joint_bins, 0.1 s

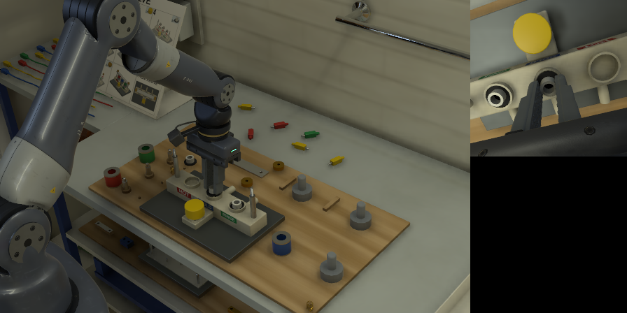R joints -12 50 81 1 55 3, 517 96 842, -12 -1 -99, -14 99 0, 18. Torso joints 500. Base. Camera -160 -925 1768, 48 66 -57, 78 -62 -7

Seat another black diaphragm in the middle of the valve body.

128 126 134 127 117 129 32 128 128 128 128
